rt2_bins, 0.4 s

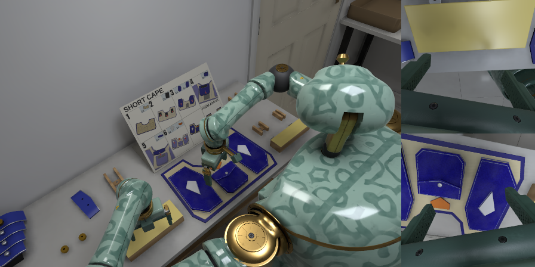R 392 70 937, 0 0 -100, -39 92 0, 110. L 371 358 915, -1 0 -100, -27 -96 0, 110. Base. Camera -51 420 1746, 56 -38 -74, -63 -78 -8

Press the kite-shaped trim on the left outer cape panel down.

1 128 128 128 128 128 128 0 128 128 128 128 128 128 0 128 128 128
